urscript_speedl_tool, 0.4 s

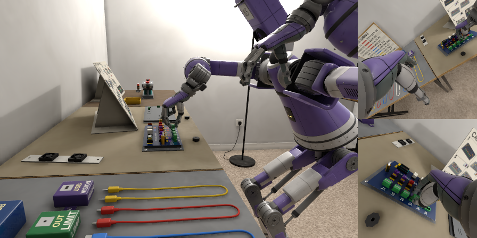R -21 267 894, 0 100 0, -99 0 -11, 7, tips 15 35 124, 23 57 125, 7 57 125, -10 43 55. L 223 58 601, 0 100 0, 99 0 10, 96, tips 15 12 123, 21 -106 124, 4 -106 125, -13 -107 122. Base. Camera 317, 0 26 96, 100 -1 0

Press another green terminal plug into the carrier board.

speedl(in_tool([-0.002, 0.000, 0.023, 0.00, 0.00, 0.00]), a=5) # right
rq_move(255) # right
set_thumb([0.001, 0.011, -0.005]) # right
set_index([-0.001, -0.005, -0.001]) # right
set_middle([-0.001, -0.008, -0.004]) # right
set_ring([0.000, 0.000, 0.000]) # right
speedl(in_tool([0.000, 0.000, 0.000, 0.00, 0.00, 0.00]), a=5) # left
rq_move(0) # left
set_thumb([0.000, 0.000, 0.000]) # left
set_index([0.000, 0.000, 0.000]) # left
set_middle([0.000, 0.000, 0.000]) # left
set_ring([0.000, 0.000, 0.000]) # left
set_base([0.000, 0.000, 0.000])
